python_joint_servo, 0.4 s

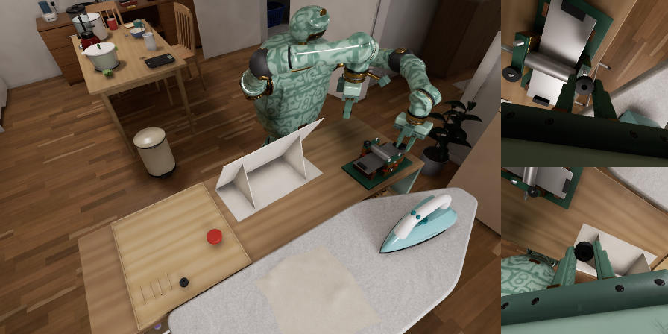R joints 148 20 -112 73 -92 123 -35, 522 -129 330, 0 0 -100, 64 -76 0, 26. L joints 118 11 -103 55 -107 110 111, 631 97 145, 0 -1 -100, 97 24 0, 25. Torso joints 239. Base. Camera 1047 -766 889, -62 31 -72, 50 86 -6
right.servo_j([2.577, 0.351, -1.954, 1.280, -1.597, 2.144, -0.603])
right.gripper.move(0.026)
left.servo_j([2.052, 0.187, -1.802, 0.956, -1.867, 1.917, 1.938])
left.gripper.move(0.025)
torso.move(0.239)
base.move(0.000, 0.000, 0.000)

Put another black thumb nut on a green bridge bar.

right.gripper.move(0.001)
left.servo_j([2.035, 0.194, -1.800, 0.972, -1.873, 1.899, 1.964])
left.gripper.move(0.001)
